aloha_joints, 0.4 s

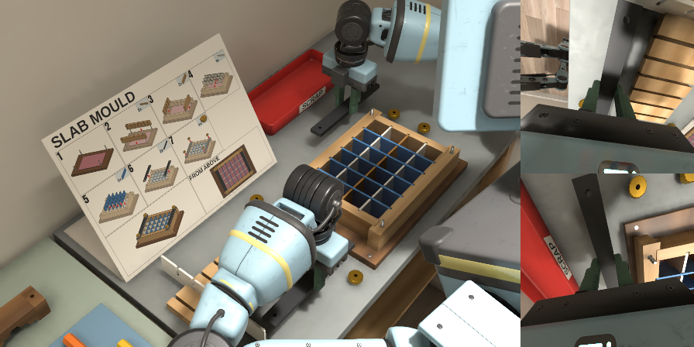R joints 131 18 -90 57 95 -96 -59, 657 -160 61, 0 0 -100, -99 -14 0, 27. L joints 127 57 -78 134 -77 100 -4, 373 227 59, -1 0 -100, 99 14 -1, 27. Torso joints 317. Base. Camera -92 717 971, 55 -46 -70, -66 -75 -2
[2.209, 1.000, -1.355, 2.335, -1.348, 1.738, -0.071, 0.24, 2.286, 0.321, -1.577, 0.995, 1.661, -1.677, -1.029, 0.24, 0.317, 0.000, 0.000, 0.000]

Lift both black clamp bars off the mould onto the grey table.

[2.106, 1.013, -1.407, 2.367, -1.484, 1.674, -0.070, 0.00, 2.209, 0.336, -1.581, 1.031, 1.617, -1.610, -1.017, 0.00, 0.317, 0.000, 0.000, 0.000]
